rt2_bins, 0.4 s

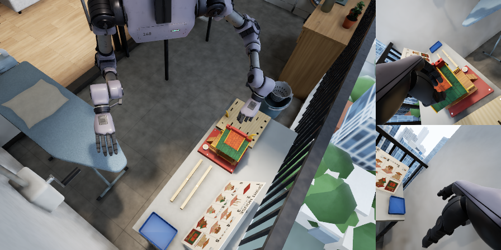R 418 -301 420, 39 -10 -91, 92 9 39, 96, tips 15 -12 123, 26 105 124, 5 106 125, -16 106 122, -40 102 103. L 340 377 278, 0 0 -100, -60 80 0, 22, tips 15 -28 124, 22 -65 125, 5 -65 125, -11 -40 66, -27 -37 59. Base. Camera 952 -164 1381, -49 18 -85, 26 96 6

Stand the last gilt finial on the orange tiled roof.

0 128 128 128 128 128 128 0 128 128 128 128 128 128 128 128 128 128 128 128 128 128 128 73 137 74 128 128 131 197 128 128 128 128 128 128 128 128 128 128 128 128 128 128 128 128 128 128
